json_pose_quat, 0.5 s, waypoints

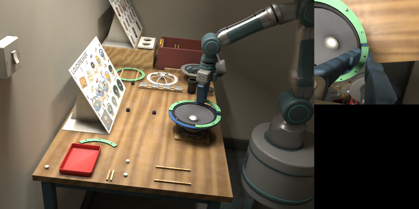R 394 144 109, -1 0 -100, 1 -100 0, 16. Base. Camera 70 1373 762, 35 -80 -49, -90 -44 8
{"arm": {"position": [0.394, 0.144, 0.109], "rotation": [0.001, 1.000, 0.004, -0.006], "gripper": 0.016}, "base": [0.000, 0.000, 0.000]}

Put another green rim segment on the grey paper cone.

{"arm": {"position": [0.395, 0.145, 0.103], "rotation": [0.004, 1.000, 0.012, -0.001], "gripper": 0.013}}
